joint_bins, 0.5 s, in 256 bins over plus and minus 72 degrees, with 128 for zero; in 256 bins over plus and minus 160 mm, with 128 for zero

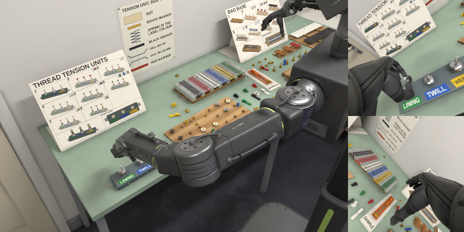R joints 35 91 -21 126 -103 71 -142, 442 -358 291, 0 0 -100, 100 0 0, 81, tips 13 -10 103, 18 89 104, 3 90 105, -11 90 102, -24 88 86. L joints 90 81 -114 87 100 -29 0, 509 467 92, -1 -13 -99, -100 5 0, 10, tips 14 -23 91, 15 -53 92, 6 -37 56, -9 -35 49, -18 -34 45. Torso joints 778. Base. Camera -157 873 933, 54 -53 -65, -72 -69 -4

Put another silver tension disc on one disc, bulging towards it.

128 128 128 128 128 128 128 255 128 128 128 128 128 128 128 128 128 128 128 128 128 128 128 123 125 130 118 143 129 113 0 128 128 128 128 128 128 128 128 128 128 128 128 128 128 128 128 128 128 128
